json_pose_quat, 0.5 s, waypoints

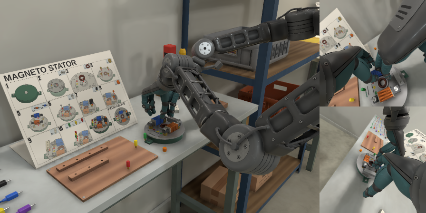R 603 61 70, -1 0 -100, 22 98 0, 86, tips 15 -4 125, 24 98 125, 7 97 125, -10 40 66. L 645 146 72, 0 -5 -100, -100 4 0, 31, tips 15 -24 124, 24 -70 125, 6 -70 125, -10 -40 66. Base. Camera 19 872 529, 59 -70 -41, -76 -65 1
{"right": {"position": [0.603, 0.061, 0.070], "rotation": [0.003, -0.108, -0.994, 0.000], "gripper": 0.086, "thumb": [0.015, -0.004, 0.125], "index": [0.024, 0.098, 0.125], "middle": [0.007, 0.097, 0.125], "ring": [-0.010, 0.040, 0.066]}, "left": {"position": [0.645, 0.146, 0.072], "rotation": [0.016, 0.692, -0.722, 0.016], "gripper": 0.031, "thumb": [0.015, -0.024, 0.124], "index": [0.024, -0.070, 0.125], "middle": [0.006, -0.070, 0.125], "ring": [-0.010, -0.040, 0.066]}, "base": [0.000, 0.000, 0.000]}

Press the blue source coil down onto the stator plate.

{"right": {"position": [0.604, 0.062, 0.059], "rotation": [0.002, -0.109, -0.994, 0.000], "thumb": [0.015, -0.004, 0.124], "index": [0.024, 0.097, 0.125], "middle": [0.006, 0.097, 0.125]}, "left": {"position": [0.645, 0.143, 0.072], "rotation": [0.023, 0.692, -0.721, 0.021], "gripper": 0.030, "index": [0.024, -0.069, 0.125], "middle": [0.006, -0.069, 0.125], "ring": [-0.010, -0.041, 0.066]}}
